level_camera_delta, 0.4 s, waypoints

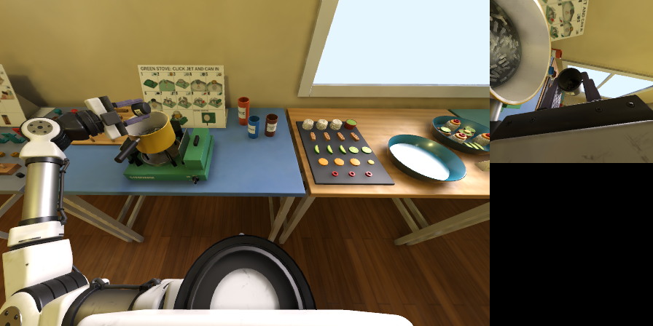R -334 291 473, 62 16 77, -19 -92 34, 38. Base. Head 0 50. Camera 567, 0 77 64, 100 0 0

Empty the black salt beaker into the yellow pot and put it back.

R492487500500500465494 B500500500
